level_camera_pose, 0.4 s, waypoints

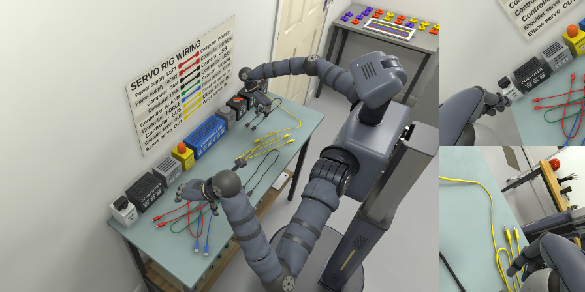R 213 1090 1231, -10 95 -31, 93 -2 -36, 9, tips 15 30 124, 15 64 125, 6 44 74, -10 40 66, -22 39 59. L -57 851 557, 0 100 0, 82 0 -57, 96, tips 15 12 123, 21 -106 124, 4 -106 125, -13 -107 122, -28 -104 102. Base. Camera 1172, 0 73 68, 100 0 0
R553773558490595469593498464009t500500500i500500500m500500500r500500500l500500500 L486713389500600500582500443096t500500500i500500500m500500500r500500500l500500500 B500500500

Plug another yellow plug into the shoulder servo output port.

R550774541460582460571499430009t501501499i500499500r500500499
